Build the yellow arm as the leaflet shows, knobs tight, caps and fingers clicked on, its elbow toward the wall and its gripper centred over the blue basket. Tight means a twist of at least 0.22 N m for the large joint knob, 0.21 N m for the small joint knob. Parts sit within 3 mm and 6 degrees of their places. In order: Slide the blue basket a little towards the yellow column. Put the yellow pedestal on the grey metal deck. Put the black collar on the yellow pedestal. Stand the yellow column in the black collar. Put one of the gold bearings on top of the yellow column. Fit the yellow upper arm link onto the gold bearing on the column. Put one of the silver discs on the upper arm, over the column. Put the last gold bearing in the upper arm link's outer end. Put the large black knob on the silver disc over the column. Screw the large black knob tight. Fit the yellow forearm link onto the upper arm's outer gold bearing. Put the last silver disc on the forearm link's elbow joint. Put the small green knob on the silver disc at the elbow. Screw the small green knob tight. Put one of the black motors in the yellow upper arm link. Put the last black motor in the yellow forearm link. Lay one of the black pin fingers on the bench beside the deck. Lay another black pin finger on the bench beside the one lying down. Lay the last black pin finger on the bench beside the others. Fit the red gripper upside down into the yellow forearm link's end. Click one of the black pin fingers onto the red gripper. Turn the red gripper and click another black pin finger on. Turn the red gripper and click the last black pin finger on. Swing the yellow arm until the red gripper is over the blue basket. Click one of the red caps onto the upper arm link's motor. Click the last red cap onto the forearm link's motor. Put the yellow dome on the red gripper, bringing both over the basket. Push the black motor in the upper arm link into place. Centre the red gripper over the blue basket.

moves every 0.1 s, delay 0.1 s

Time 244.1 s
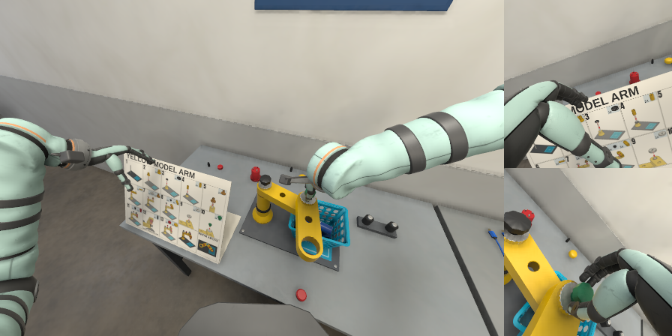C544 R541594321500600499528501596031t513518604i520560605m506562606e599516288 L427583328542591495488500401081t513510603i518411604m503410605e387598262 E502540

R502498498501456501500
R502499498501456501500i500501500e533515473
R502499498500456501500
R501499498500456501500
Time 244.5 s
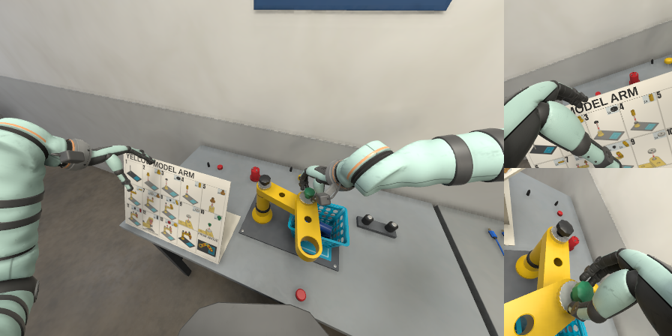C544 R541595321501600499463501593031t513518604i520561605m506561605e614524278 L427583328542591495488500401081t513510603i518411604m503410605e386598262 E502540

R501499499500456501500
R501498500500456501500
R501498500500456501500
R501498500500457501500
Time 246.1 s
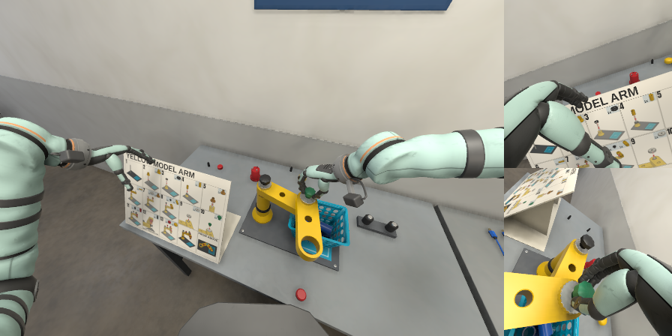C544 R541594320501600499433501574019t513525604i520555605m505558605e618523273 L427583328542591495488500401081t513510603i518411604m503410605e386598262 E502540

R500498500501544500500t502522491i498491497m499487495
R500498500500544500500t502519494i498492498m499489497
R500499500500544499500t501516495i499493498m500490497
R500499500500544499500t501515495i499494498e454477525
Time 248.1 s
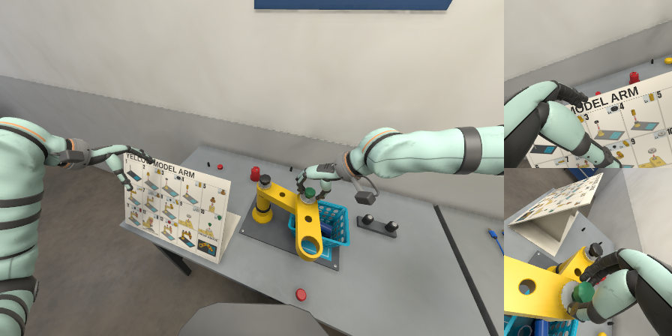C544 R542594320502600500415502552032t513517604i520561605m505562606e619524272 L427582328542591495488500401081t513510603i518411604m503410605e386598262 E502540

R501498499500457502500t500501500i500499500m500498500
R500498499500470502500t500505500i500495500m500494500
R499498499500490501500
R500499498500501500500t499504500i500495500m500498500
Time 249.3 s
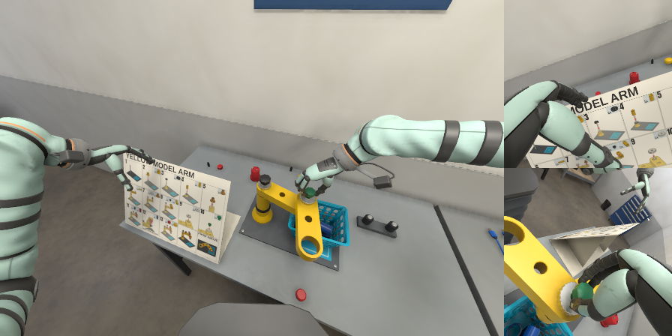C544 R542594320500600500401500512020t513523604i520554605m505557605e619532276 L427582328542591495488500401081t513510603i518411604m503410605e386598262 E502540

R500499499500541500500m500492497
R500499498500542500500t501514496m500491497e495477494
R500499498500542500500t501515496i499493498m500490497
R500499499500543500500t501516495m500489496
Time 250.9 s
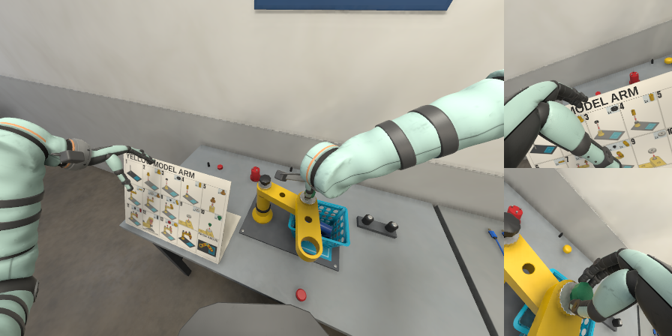C544 R541594321499600500546501589024t513521604i520557605m505559606e593511288 L427583328542591495488500401081t513510603i518411604m503410605e386598262 E502540

R501499498500460500500e543519481
R502499498500457500500i500502500
R502499498500456501500i500502500
R502499498500456501500
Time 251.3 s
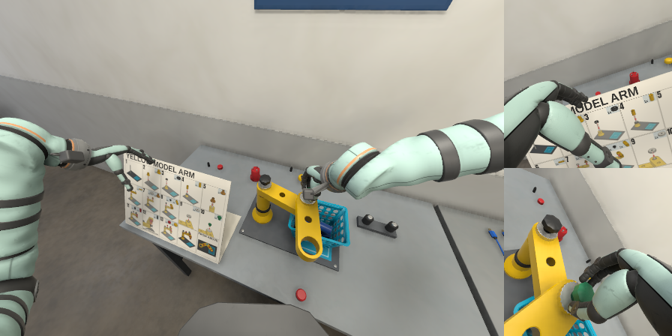C544 R541594321501600499484501599030t513518604i520560605m505562606e608518281 L427583328542591495488500401081t513510603i518411604m503410605e386598262 E502540

R502499498500456501500t499499500e519507480
R501498499500457501500
R501498500501459501500
R501498500501460501500e507516500
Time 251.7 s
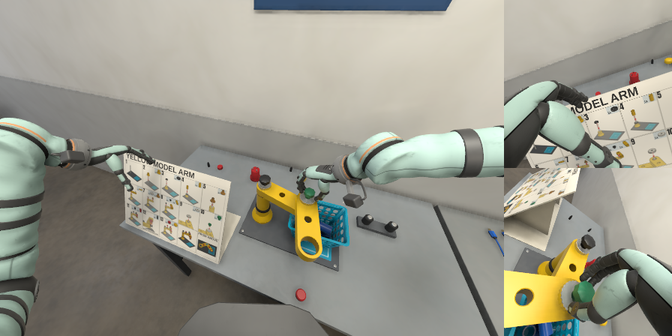C544 R541595320501600499427502568031t513518604i520561605m505562606e617522273 L427583328542591495488500401081t513510603i518411604m503410605e386598262 E502540

R502499500500460501500
R502499500499458501500
R500498499500464502500t500504500i500496500m500495499
R499498499500482502500
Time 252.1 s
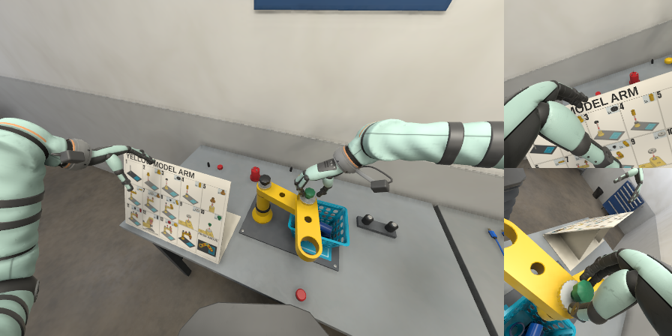C544 R542595321501600500401501514031t512518604i520561605m505562606e619530275 L427583328542591495488500401081t513510603i518411604m503410605e386598262 E502540

R499498499500498500500i500496500m500495500
R500498498500504500500t500503500i500496500m501500500
R501499498500511500500i500499500m500499500
R501500498499527499500t502516496i499493498m500493497
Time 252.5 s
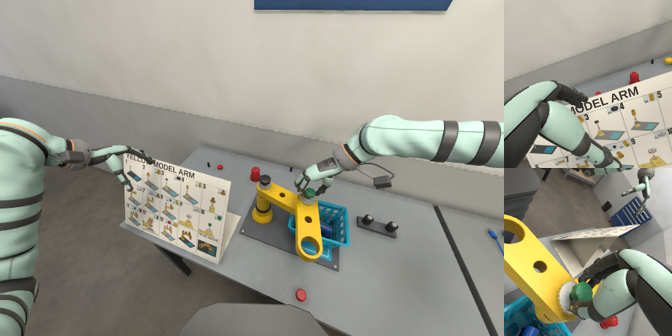C544 R542594321500600500400500510024t512521604i520557605m505559605e619532276 L427583328542591495488500401081t513510603i518411604m503410605e386598262 E502540

R500499499499539499500t504527490i498487496m499486494
R499498499500542500500t504529488i498485495m499484493
R499498498500542500500i498485495m499484494
R499498498500542500500t503526489
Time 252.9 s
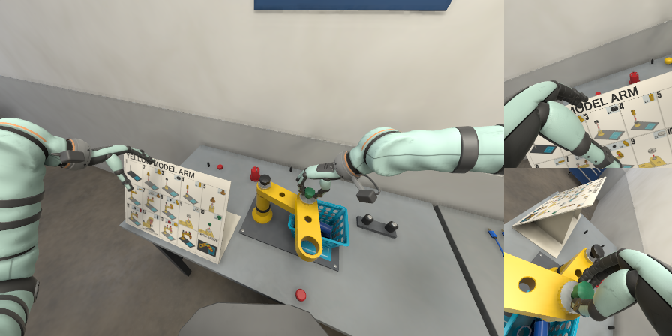C544 R541595321501600499421501562020t512524604i520555605m504557605e619525272 L427583328542591495488500401081t513510603i518411604m503410605e386598262 E502540

R499498500501543500500t503524491i498487496m500486495
R500498500501544500500t503521492i498489496m501487495e481490518
R500498500501545500500t503519493i498490497m501489496
R499498500501544499500t502516495i498492498m501491497
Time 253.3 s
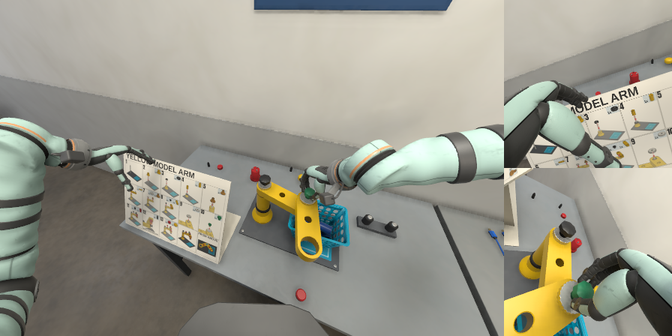C544 R541595321499600498475501597020t513524604i520555605m505557605e614521276 L427583328542591495488500401081t513510603i518411604m503410605e386598262 E502540

R500498500501544499500t502514496i499493498m500491497
R500498500500544499500i499493498m500492497e452476522
R500498500500538499500t501509498i499495499m500494498
R500498500501520499500t500502500i499499500m500499500
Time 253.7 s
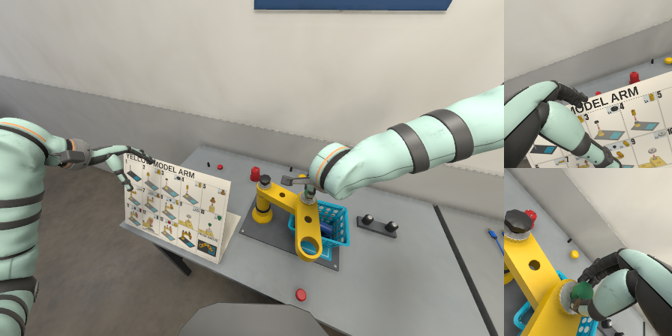C544 R541595321499600499540501592021t513523604i520555605m506557605e597513287 L427583328542591495488500401081t513510603i518411604m503410605e386598262 E502540

R500498499501504499500t500500499i500501500m500501500
R502499499500499499500t501500500i500502500m500502500
Rt501499500i500502500m500502500
Rt501498500i500503500m500502500
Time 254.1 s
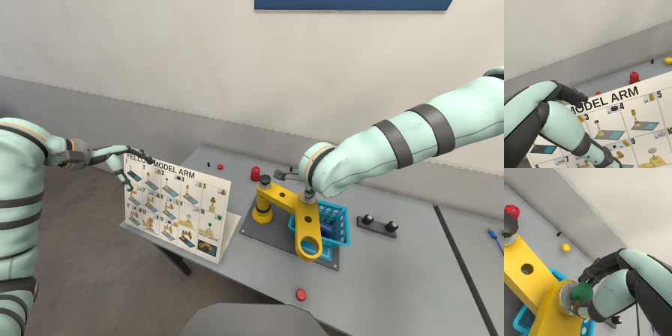C544 R541594321499600500548500588025t512521604i520557605m506559605e591510289 L427583328542591495488500401081t513510603i518411604m503410605e386598262 E502540

Rt500497500i500504500m500502500
R500498499500499500500i500502500
R500498498500497500500t500498500i500501500
R501499498500491500500i500501500
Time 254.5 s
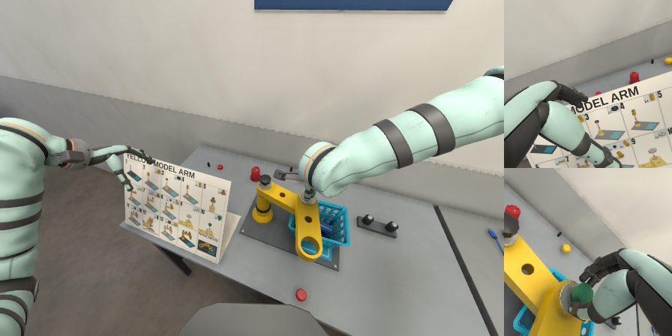C544 R541594321500600500547500588030t512518604i520560605m506561605e592510288 L427583328542591495488500401081t513510603i518411604m503410605e387598262 E502540

R501499498500476500500
R502499498500463501500
R503499498500457501500
R503499498501456501500
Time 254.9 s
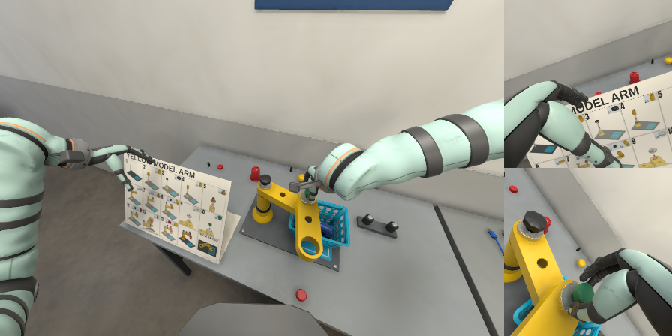C544 R541594321500600499507501600031t512517604i520561605m506561605e602515285 L427583328542591495488500401081t513510603i518411604m503410605e387598262 E502540

R502499498501456501500
R501499498500456500500
R500498499500457500500e513504485
R501498499500458501500
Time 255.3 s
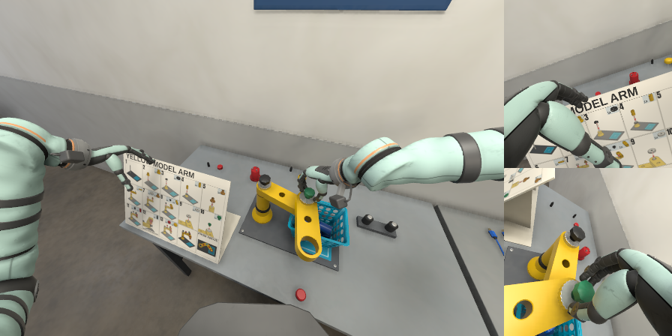C544 R541595320502600499444502583032t512517604i520561605m506562605e616523275 L427583328542591495488500401081t513510603i518411604m503410605e386598262 E502540

R501498500500459501500e506511498
R501498501500459501500
R502498500500457501500
R501498499500459502500t500502500i500497500m500497500
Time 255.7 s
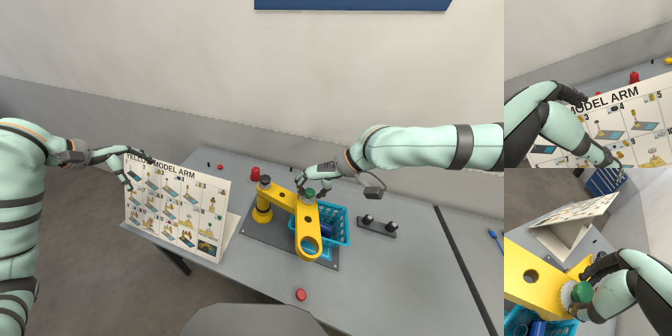C544 R542595321502600500406502533032t512517604i520561605m506562605e619527273 L427583328542591495488500401081t513510603i518411604m503410605e386598262 E502540

R499498499499476502500t500505500i500495500m500494500
R499499499499495501500i500495500
R500499498500504500500t500504500i500496500m500499499
R501498498500508500500t500504499m500496498
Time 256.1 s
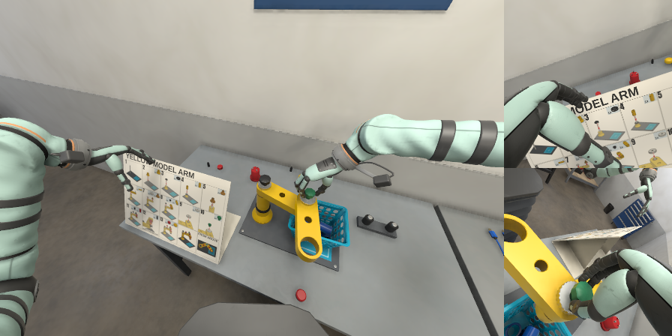C544 R542595320500600500400500506024t512521604i520557605m506558606e619532276 L427583328542591495488500401081t513510603i518411604m503410605e386598261 E502540

R501499498500521499500t502517495i499492497m499490496
R500500499500536499500t504526490i498487495m499485494
R500499499500542500500t504526489i498487495m499485494
R500498498500542500500t504526489m500485494
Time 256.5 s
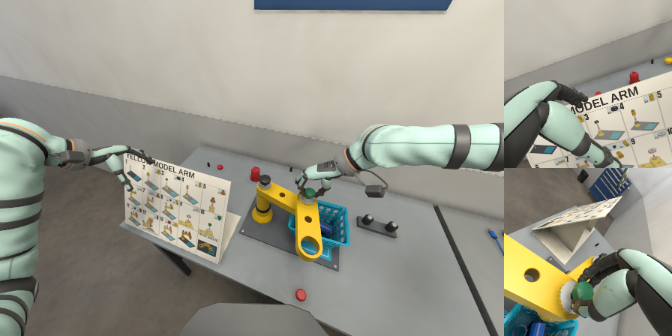C544 R542595321501600499407501537020t512523604i520555605m505557605e620528273 L427583328542591495488500401081t513510603i518411604m503410605e386598262 E502540

R499498498500542500500t504525490
R499498499501543500500t503523491i497488496
R500498500501544501500t503521492i498490497m499487495e483492516
R500498500501545501500t503519493i498491497m499488496
